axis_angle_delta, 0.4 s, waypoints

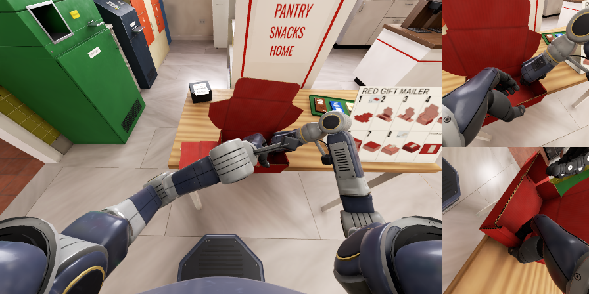R 470 -236 835, 27 -5 -96, -1 100 -6, 4, tips 14 36 124, 18 54 124, 6 55 123, -10 44 55, -22 42 51. L 371 -145 951, 2 -53 -85, -100 2 -4, 34, tips 15 -22 125, 21 -71 126, 4 -71 126, -12 -72 122, -27 -74 109. Base. Head 0 52. Camera 107 -1 1345, 61 0 -79, 0 -100 0

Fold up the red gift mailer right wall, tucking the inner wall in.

right position: 0.2 0.1 -0.2; rotation: -0.88 -0.10 -0.47 6.3; gripper: 0.0; thumb: 0.5 3.3 -1.6; index: 0.3 -1.6 -0.8; middle: 0.0 -0.6 -0.3; ring: 0.0 -0.1 0.1; little: 0.0 0.0 0.0
left position: 0.0 0.0 0.0; gripper: 3.4; thumb: 0.0 0.0 0.0; index: 0.0 0.0 0.0; middle: 0.0 -0.1 0.0; ring: 0.0 0.0 0.0; little: 0.0 0.0 0.0
base: 0.0 0.0 0.0
head: -0.1 -0.1
